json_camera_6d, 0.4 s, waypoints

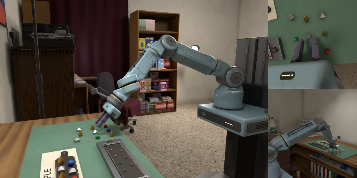R -141 132 795, -63 77 -13, -37 -15 92, 24. Base. Camera 1095, 0 -99 -17
{"arm": {"position": [-0.141, 0.132, 0.795], "rotation": [-0.686, -0.623, -0.377, -0.372, -0.145, 0.917], "gripper": 0.024}, "base": [0.000, 0.000, 0.000]}

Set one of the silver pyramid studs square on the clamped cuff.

{"arm": {"position": [-0.152, 0.158, 0.795], "rotation": [-0.684, -0.622, -0.381, -0.378, -0.144, 0.915], "gripper": 0.024}, "base": [0.000, 0.000, 0.000]}
